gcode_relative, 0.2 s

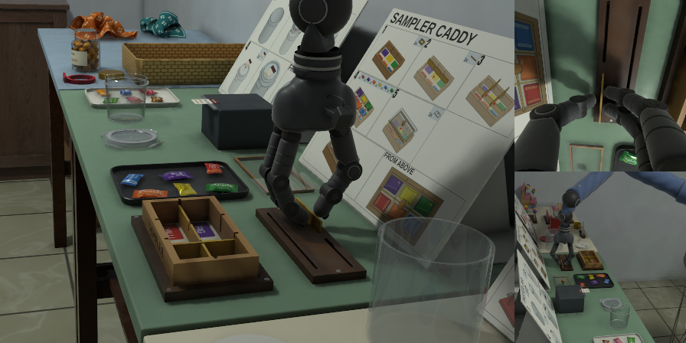R 830 -107 33, 3 2 -100, -95 -32 -3, 13, tips 0 -19 176, 15 17 178, -15 17 178. Camera 735 -1021 390, 2 95 -32, 100 0 6

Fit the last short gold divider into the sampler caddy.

G91 G1 X0.0 Y0.1 Z0.0 A0.0 B0.0 C0.0 S4.7
M100 (thumb) 0.0 2.1 0.0
M100 (index) 0.0 -3.8 -0.7
M100 (middle) 0.0 -4.1 0.0
